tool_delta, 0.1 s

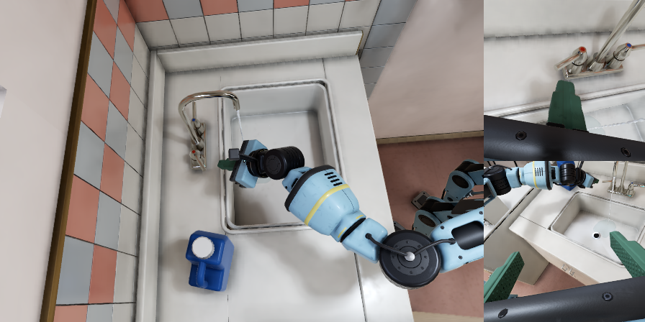R 382 523 589, -56 58 -60, -71 4 71, 110. L -120 863 331, -74 63 24, 32 1 95, 0. Camera 1827, -8 93 37, 100 8 0

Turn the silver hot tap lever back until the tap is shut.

R501499499500500500500 L506500497499502499500
